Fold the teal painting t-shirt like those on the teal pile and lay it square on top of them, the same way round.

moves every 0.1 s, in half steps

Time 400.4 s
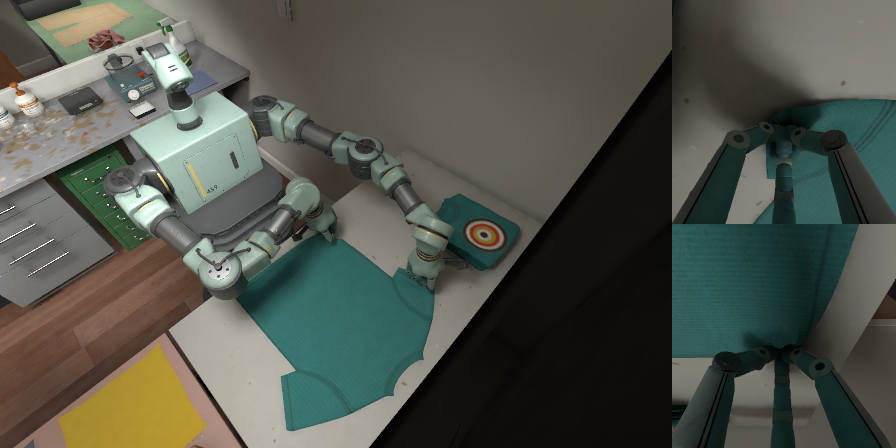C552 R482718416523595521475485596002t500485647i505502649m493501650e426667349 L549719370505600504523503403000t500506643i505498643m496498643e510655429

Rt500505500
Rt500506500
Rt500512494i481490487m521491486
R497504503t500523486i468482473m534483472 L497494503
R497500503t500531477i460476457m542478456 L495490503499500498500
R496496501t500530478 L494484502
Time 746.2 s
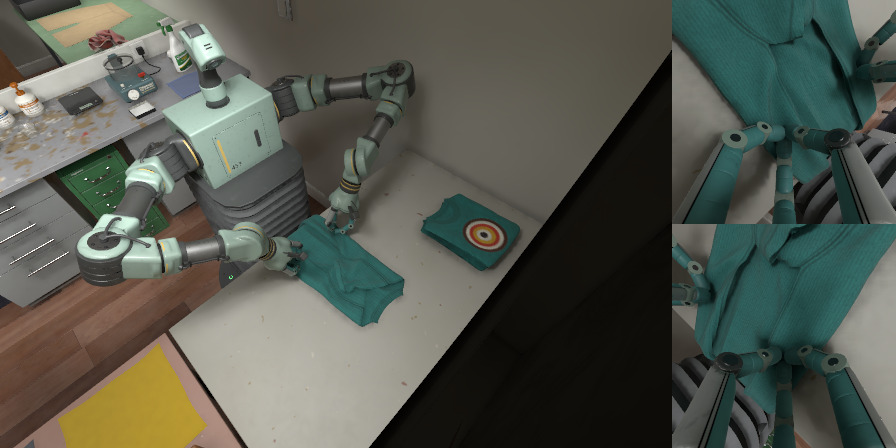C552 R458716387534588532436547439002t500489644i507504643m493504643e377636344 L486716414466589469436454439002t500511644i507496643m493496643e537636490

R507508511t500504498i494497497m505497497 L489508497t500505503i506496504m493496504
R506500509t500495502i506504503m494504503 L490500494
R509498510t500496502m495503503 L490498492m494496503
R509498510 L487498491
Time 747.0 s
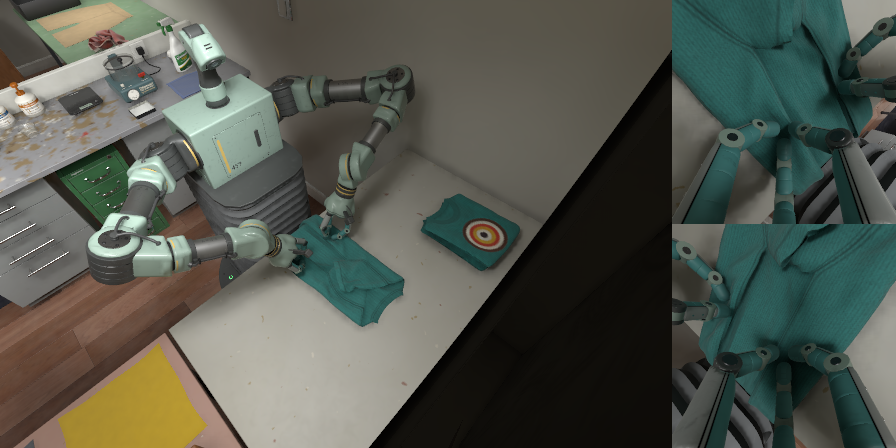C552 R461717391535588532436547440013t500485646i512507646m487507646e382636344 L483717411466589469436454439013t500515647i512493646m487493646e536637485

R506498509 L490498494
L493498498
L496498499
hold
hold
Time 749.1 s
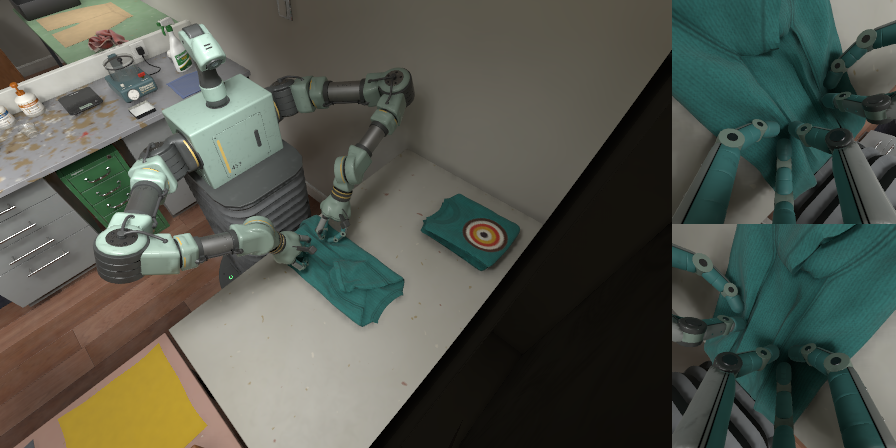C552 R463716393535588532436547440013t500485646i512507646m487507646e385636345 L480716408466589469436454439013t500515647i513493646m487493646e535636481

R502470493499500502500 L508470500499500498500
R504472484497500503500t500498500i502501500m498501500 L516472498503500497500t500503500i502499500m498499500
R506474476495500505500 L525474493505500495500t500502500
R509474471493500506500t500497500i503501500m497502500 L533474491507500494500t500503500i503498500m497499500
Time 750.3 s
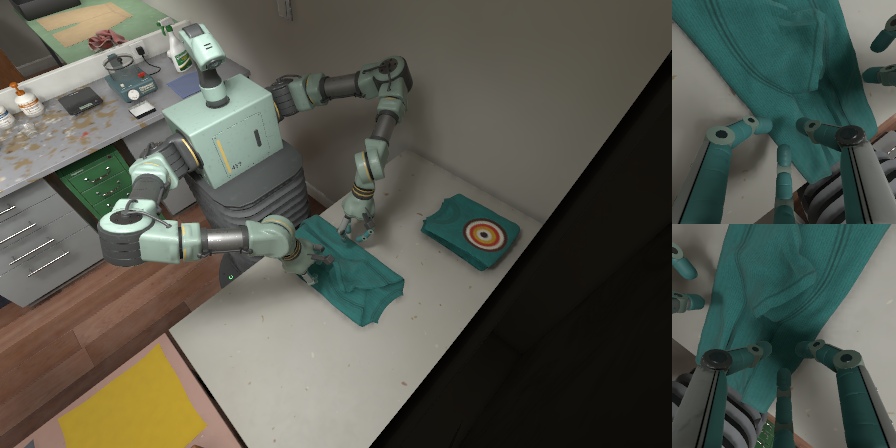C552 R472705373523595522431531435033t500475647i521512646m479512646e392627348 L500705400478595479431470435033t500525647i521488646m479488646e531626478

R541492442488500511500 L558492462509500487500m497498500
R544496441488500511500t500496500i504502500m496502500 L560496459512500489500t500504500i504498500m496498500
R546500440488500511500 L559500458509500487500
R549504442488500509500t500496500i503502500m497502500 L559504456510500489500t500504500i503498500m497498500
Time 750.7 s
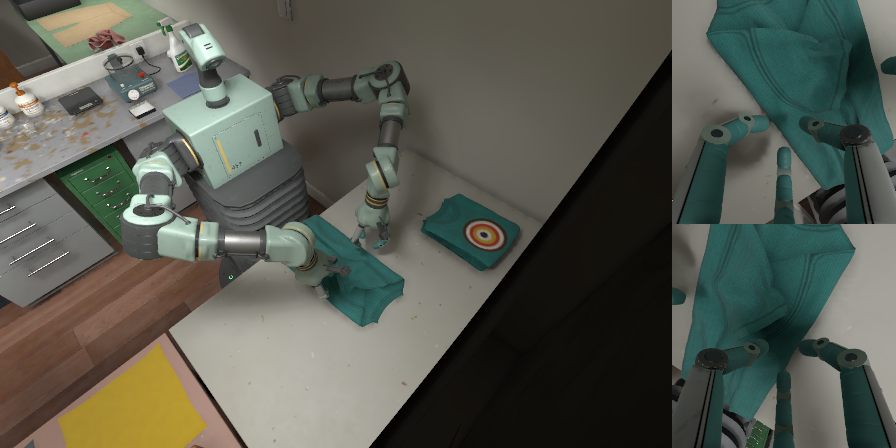C552 R480705362516597516429522433042t500471647i525514646m475514646e401626351 L511705393484598486429478433041t500529647i525486646m475486646e528626470

R549508444490500509500 L556508454510500489500
R550510446490500509500t500497500i503502500m497502500 L554512455510500489500t500503500i503498500m497498500
R550512446490500509500 L550512454508500490500t500502500
R549514450490500509500t500497500i503502500m497502500 L548514456508500490500t500503500i503498500m497498500
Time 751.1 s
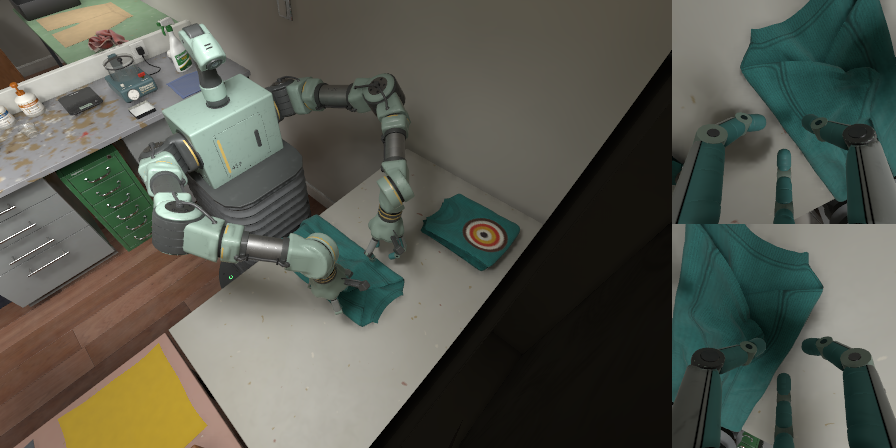C552 R488707352510599510428515432048t500468647i528516646m472516647e413630356 L521707385489599491428486432048t500532647i528484646m472484647e524629460

R546516455492500508500t500498500 L545516457506500490500
R543516460491500506500t500498500i502501500m498501500 L541516460506500490500t500503500i502499500m498499500
R538516463493500506500 L535516466506500492500
R533514469493500504500t500499500 L529512470t500501500
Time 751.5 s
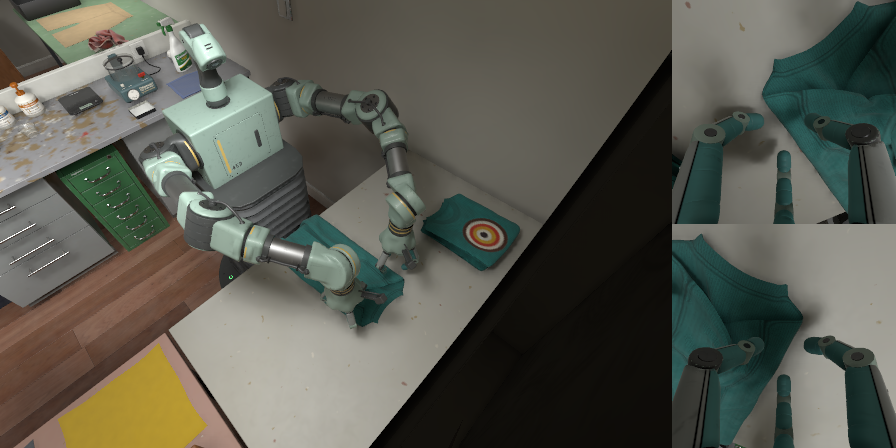C552 R496710345506600506428509431053t500466647i530517646m470517647e425636362 L528710378494600495427492432053t500535647i530483646m470483647e518634450

R520508480 L518508481503500495500
R508502492
hold
hold
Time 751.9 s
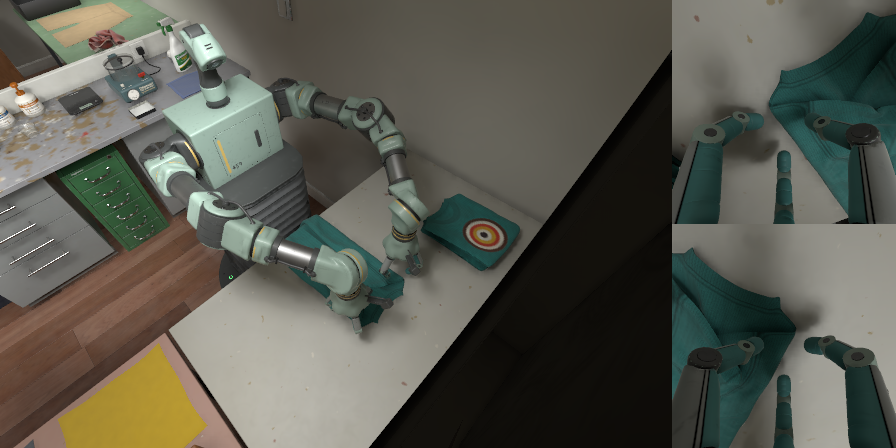C552 R498711343505600505428507431053t500465647i530517646m470517647e429639365 L530711376495600496427494432054t500535647i530483646m470483647e516637446

hold
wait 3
R495498503
hold
hold
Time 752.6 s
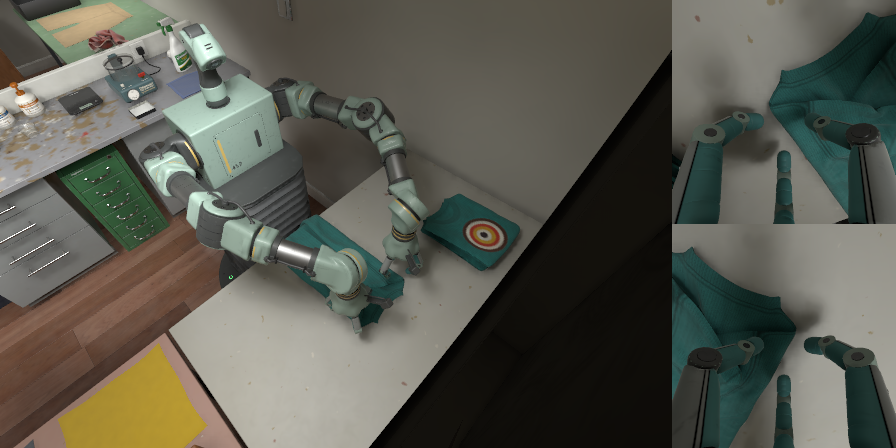C552 R498711343505600505428507431053t500465647i530517646m470517647e429639365 L530711376496600496427494432054t500535647i530483646m470483647e516637446

hold
R495504503 L497504503
R495510505 L497510503
R493518506 L495518505
R494520508 L495520505
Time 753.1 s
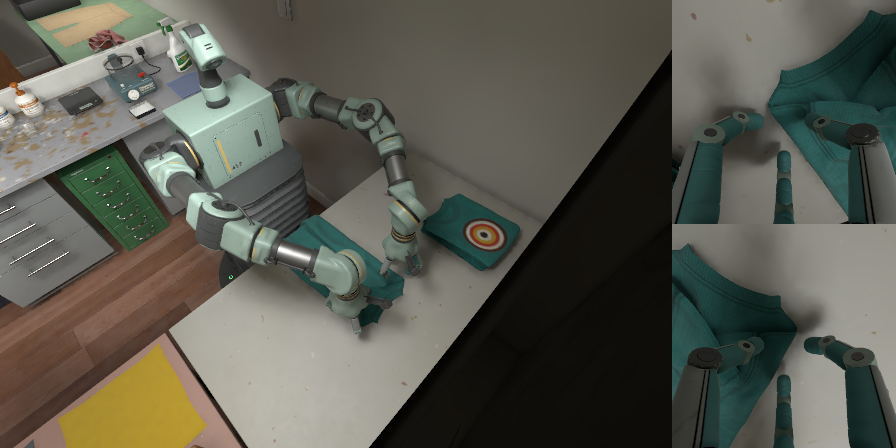C552 R498713343505600505428507431053t500465647i530517646m470517647e429640364 L530713376496600496427494432054t500535647i530483646m470483647e516638446

R492522508498500501500 L495524505
R492522508 L495524505
R493520506 L495522505
R493518506 L495516505t500499500m501500500
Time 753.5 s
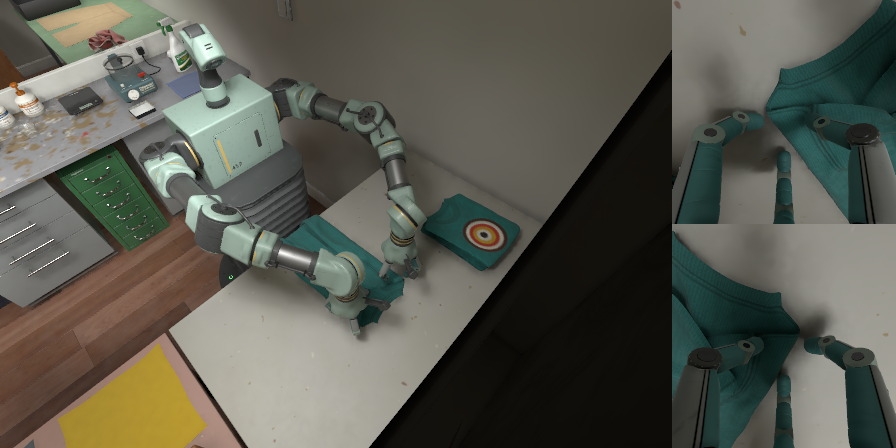C552 R497717344505600504428507431053t500465647i530517646m470517647e428641363 L530718377495600496427494432054t500535647i530483646m470483647e517640446

R495510505t500504499i495498499m505497499 L495510503t500495499i495503499m506503499
R497504505t500503500i498499500m503499500 Lt500497500i498501500m502501500
Rt500505499i494497499m507496499 Lt500493498i491505497m509505497
R499498504t500514496i483490494m517490493 L496498501t500498501i499501501m501501501
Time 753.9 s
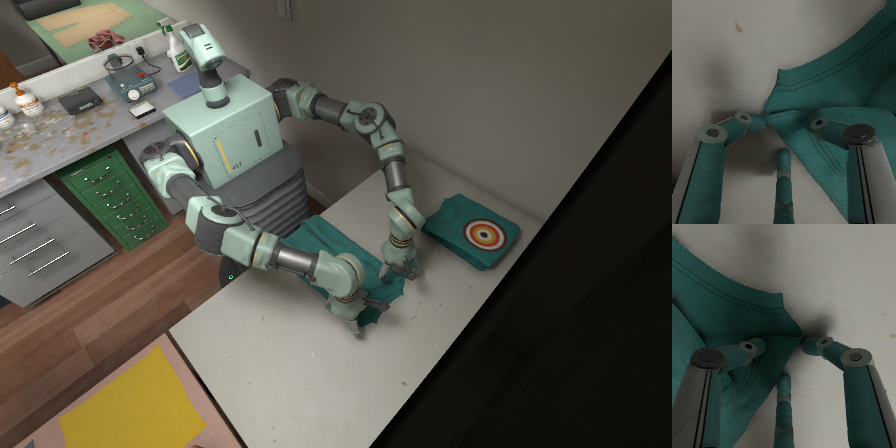C552 R497719344505600504428507431047t500468646i527516646m473516646e428642363 L529719377496600496427494432046t500531646i526485646m474485646e517641446

R499498504502500499500t500525490i471483485m529483484 L496498501t500496499i496503499m505503499
R499498504t500525489i472483483m528484483 Lt500490497i488507496m512507496
Rt500514495i485491492m515491493 L496498501t500481493i477513489m523513489
Rt500506499i496497500m504497500 L496498501499498502500t500480492i477513488m523514487
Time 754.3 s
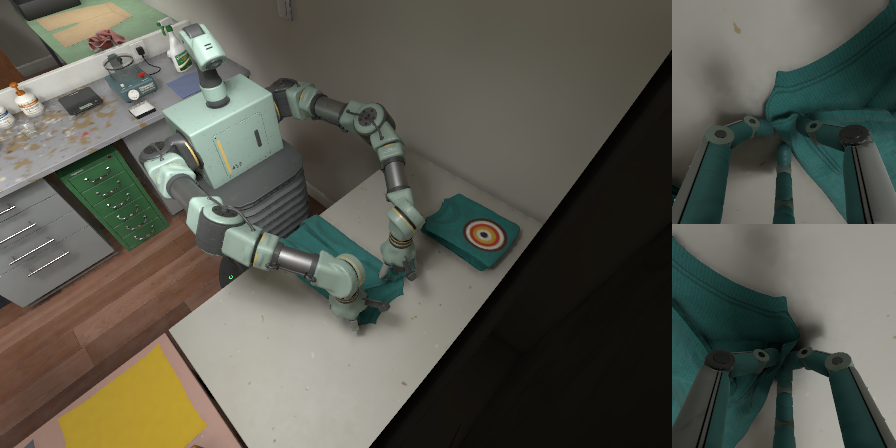C552 R497719345505600505428507431001t500487640i506503637m495504636e428642363 L529719377495600496427494432019t500520643i514492642m486492642e517641446

R499496504t500501501i500500503m499500503 Lt500487495i486508493m514508492
Rt500495503i509505506m491505506 Lt500495500i496502500m505503499
R499496504501500498500t500491503i515509507m485508508 L497498503498500501500t500499501i501499503m500500502
R499498504t500495503i512507506m488507507 L496498501t500505503i508495506m492496505
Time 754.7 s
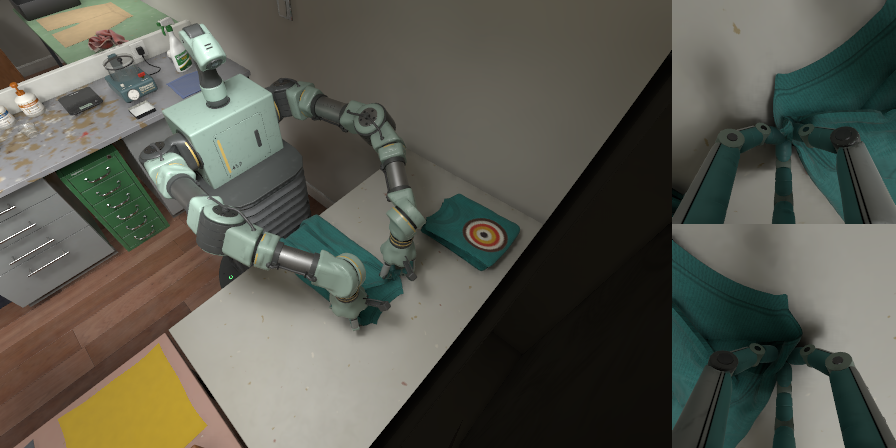C552 R498719345505600505428507431015t500482644i512507643m488507643e429642363 L529719376494600495428493431003t500514643i506496639m494496640e517641446

Rt500496502i508504504m492504504 Lt500509504i514493507m486493507
Rt500500501i501501502m498501502 L496498501498500501500t500507503i512494506
R499500504501500498500t500498501 L496498501499500502500t500505503i507497504m493496504
R499500504t500500501i498499500m501499500 Lt500501501i502499501m498499501
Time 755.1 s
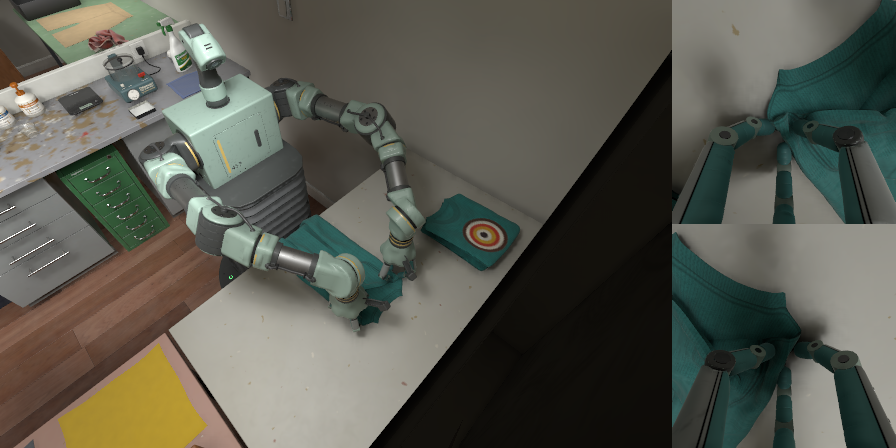C552 R498719345507600506428509431027t500480646i519511647m481511647e428643363 L529719376494600494428491431026t500520646i518490646m482490646e517641447

Rt500505499i493496497m507496497 L496500501499500502500t500496499i494503498m506503498
R499502504502500499500t500512495i486491492m515491492 Lt500489496i487507493m514508493
R499500504501500498500t500519491i478487486m523486486 L496500501497500503500t500482492i478513487m522513487
R499500504503500497500t500520489i476486483m524486483 Lt500477487i473516480m527516480
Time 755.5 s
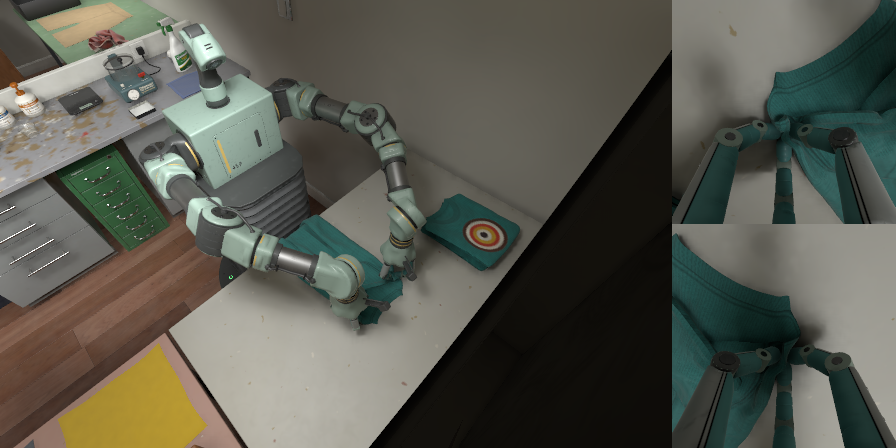C552 R498719345507599507428510432004t500488643i508505641m493505641e428643363 L528719376492599493428490431005t500512643i508495641m492495642e517642447

Rt500517491i481489487 L496498501497500503500t500481489i479512484m522513483
R497498503503500497500t500519489i479487484m521487484 Lt500480488i478513483m523513482
R497498503t500520488i478486482m522486482 L497498503497500503500i477513482
R497498503503500497500t500521486i477485480m524485480 L497498503497500503500t500479486i475514480m525515479
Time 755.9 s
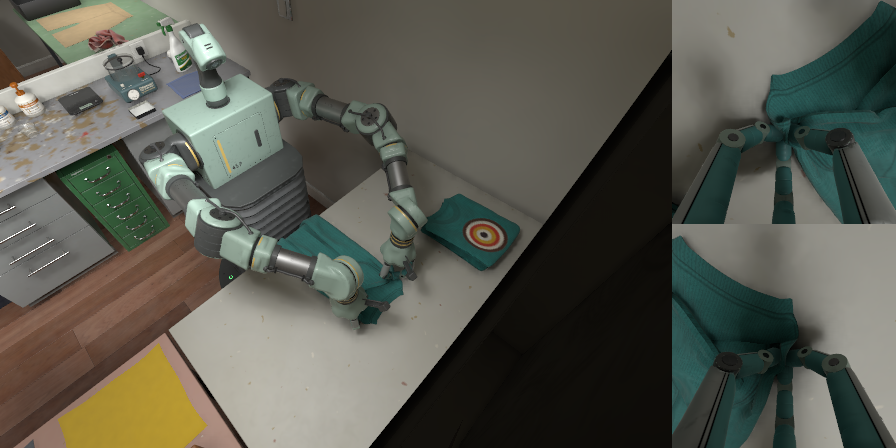C552 R498719345509599509428513432002t500489643i506505641m494505641e427643362 L528719376491599492428488432003t500510643i507495641m493495642e518642448

R499498504503500495500t500523485i475485478m525484478 L497498503497500503500t500478486i474515479m526515478
R499498504503500495500 L496498501495500503500t500478485i474515478
R499500504505500495500 L496498501495500505500m526516477
R497500505505500495500 L496498501493500506500t500477485
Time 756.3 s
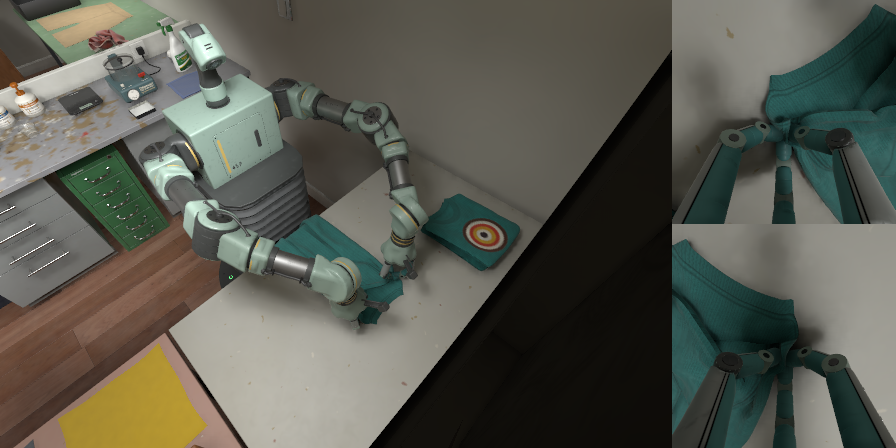C552 R499719346512599511428516432001t500490643i506505641m494505642e426644361 L528719375489599489428484432002t500510643i507496642m493495642e520642449

R497500503505500495500 L496498501495500505500
R497498503505500495500 L499498502495500505500
hold
L499498502497500503500
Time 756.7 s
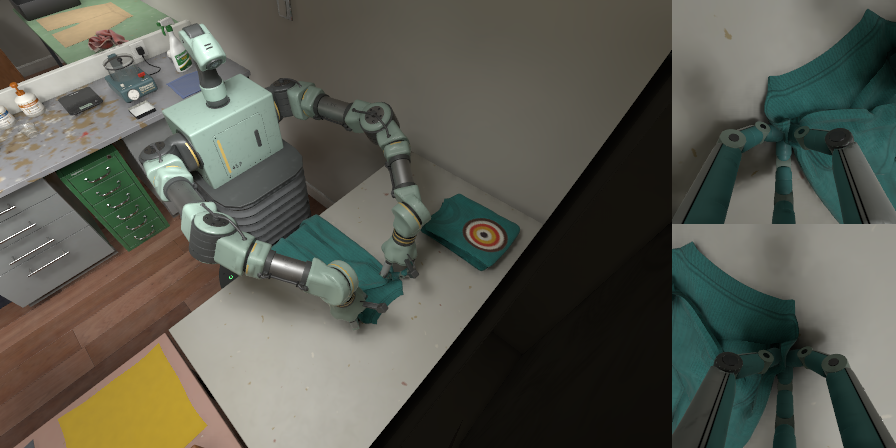C552 R499719346515598513429520433001t500490643i506505641m494505642e424645360 L528719375485598487429480432002t500510643i507495642m493495642e521643450

hold
hold
hold
R499498504 L496500501
hold
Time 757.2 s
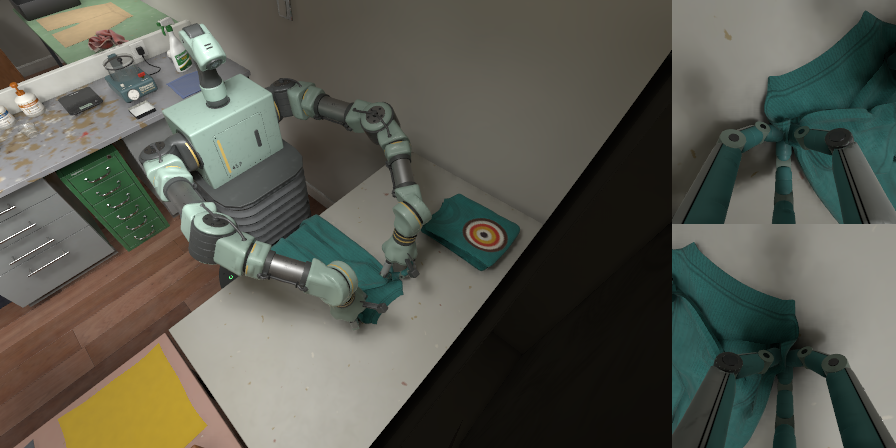C552 R499719346515598514429520433001t500490643i506505641m494505642e424645360 L527719375485598486429479433002t500510643i507495642m493495642e521644451

hold
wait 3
L497496503
R498492501 L498492501
R500486500 L500484500
